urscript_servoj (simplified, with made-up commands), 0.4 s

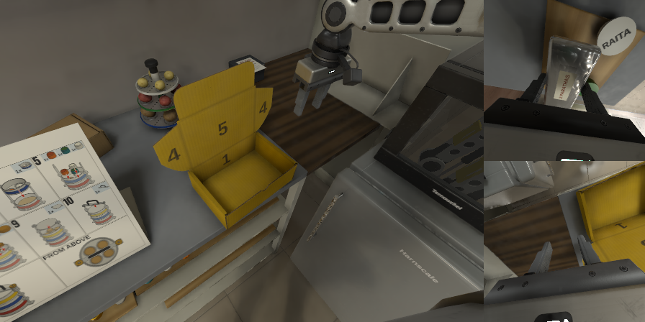R joints 105 43 -114 82 103 -73 15, 530 -254 192, 7 5 -100, -36 93 2, 50. L joints 88 90 -116 55 -88 65 -99, 246 748 87, -10 22 -97, -92 -40 0, 67. Torso joints 469. Base. Head -10 50. Camera 116 -14 518, 63 -11 -77, -17 -98 0
right: servoj([1.8349, 0.7529, -1.9917, 1.4388, 1.7904, -1.2775, 0.2552])
right: rq_move(138)
left: servoj([1.5369, 1.5680, -2.0197, 0.9546, -1.5395, 1.1357, -1.7237])
left: rq_move(100)
set_torso([0.469])
set_base([0.000, 0.000, 0.0000])
set_head([-0.1756, 0.8740])

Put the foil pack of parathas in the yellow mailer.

right: servoj([1.8391, 0.7528, -1.9899, 1.4375, 1.7931, -1.2830, 0.2538])
left: servoj([1.6456, 1.9169, -1.8057, 1.3724, -1.8119, 1.3846, -1.6550])
left: rq_move(104)
set_torso([0.466])
set_base([0.000, 0.000, 0.0002])
